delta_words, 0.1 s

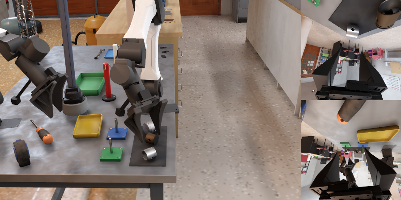R -330 515 982, 63 74 -24, 11 22 97, 75. L -22 539 858, 41 72 -55, 83 -5 56, 58. Camera 1475, -2 44 90, 100 4 0

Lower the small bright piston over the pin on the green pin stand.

L down 7 away 2
